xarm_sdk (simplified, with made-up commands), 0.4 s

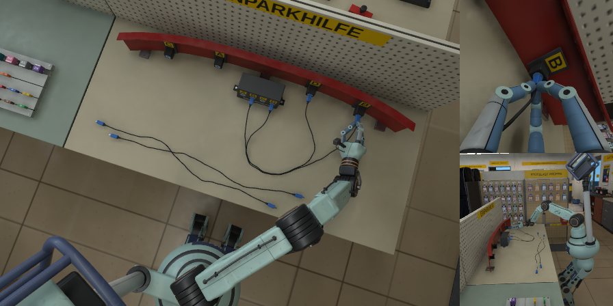R 673 -397 53, 98 0 -21, 11 -87 48, 2, tips 0 -10 147, 8 4 146, -8 4 146. Base. Camera 275 -8 1193, 13 4 -99, 30 -95 0
arm.set_servo_cartesian([673.4, -396.7, 53.1, 113.8, -58.1, 69.5])
arm.set_gripper_position(14)
arm.move_thumb(0.0, -9.7, 147.0)
arm.move_index(7.7, 4.0, 146.1)
arm.move_middle(-8.4, 3.7, 146.2)
base.move(0.0, 0.0, 0.0)

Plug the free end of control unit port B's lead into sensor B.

arm.set_servo_cartesian([678.4, -394.2, 51.2, 114.1, -58.0, 69.6])
arm.set_gripper_position(57)
arm.move_thumb(0.0, 8.8, 136.9)
arm.move_index(-12.8, -7.9, 131.8)
arm.move_middle(12.2, -7.3, 132.0)
base.move(0.4, 0.0, 0.1)
